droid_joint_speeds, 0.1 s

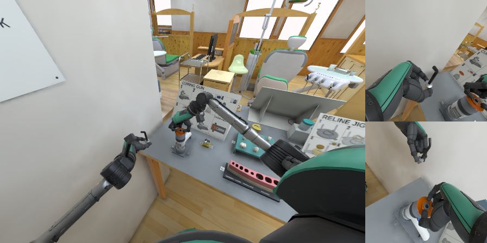R joints 35 37 -29 92 71 -76 -39, 504 -170 160, 1 -1 -100, 43 90 0, 14, tips 17 26 106, 17 67 107, 6 43 69, -10 40 61, -21 39 55. L joints 22 34 -54 118 -11 -58 122, 479 1 179, 44 -70 -57, -85 -53 -1, 9, tips 15 -31 125, 15 -65 125, 7 -45 65, -10 -42 58, -22 -41 53. Torso joints 394. Base. Head -20 40. Camera 85 -29 612, 71 -26 -65, -34 -94 0

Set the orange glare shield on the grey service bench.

[0.00, 0.02, 0.01, 0.02, 0.02, -0.02, 0.01, 0.89, 0.000, 0.000, 0.000, 0.000, 0.000, 0.000, 0.000, 0.000, 0.000, 0.000, 0.000, 0.000, 0.000, 0.000, 0.000, 0.00, 0.00, 0.00, 0.00, 0.00, 0.00, 0.00, 1.00, 0.000, 0.000, 0.000, 0.000, 0.000, 0.000, 0.000, 0.000, 0.000, 0.000, 0.000, 0.000, 0.000, 0.000, 0.000, 0.000, 0.000, 0.000, 0.00, 0.00, 0.00]
